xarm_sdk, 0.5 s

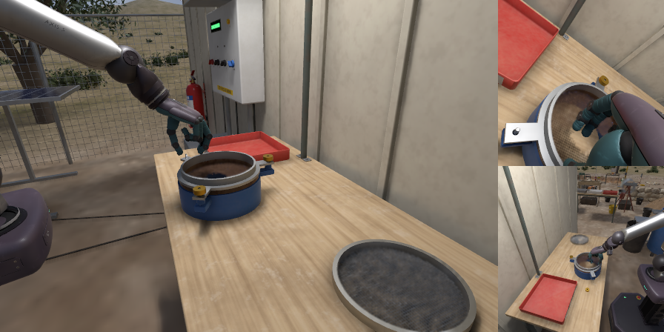R 488 -27 934, -1 1 -100, 95 -33 -1, 35, tips 15 21 124, 23 72 126, 6 72 125, -10 40 66, -21 39 60. Base. Camera 243 -674 1162, 50 77 -39, 83 -56 -4
arm.set_servo_cartesian([488.3, -27.1, 934.4, -179.5, -0.2, 70.9])
arm.set_gripper_position(314)
arm.move_thumb(15.4, 21.3, 124.2)
arm.move_index(23.5, 71.6, 125.7)
arm.move_middle(6.2, 71.9, 125.3)
arm.move_ring(-9.7, 40.4, 66.1)
arm.move_little(-21.5, 39.2, 59.7)
base.move(0.0, 0.0, 0.0)

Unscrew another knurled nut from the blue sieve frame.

arm.set_servo_cartesian([468.8, -85.3, 937.3, -180.3, 0.0, 15.1])
arm.set_gripper_position(318)
arm.move_thumb(15.4, 21.4, 124.2)
arm.move_index(24.3, 72.1, 125.7)
arm.move_middle(6.2, 71.9, 125.4)
arm.move_ring(-9.8, 40.4, 66.0)
arm.move_little(-21.1, 39.3, 59.2)
base.move(0.0, 0.1, 0.0)
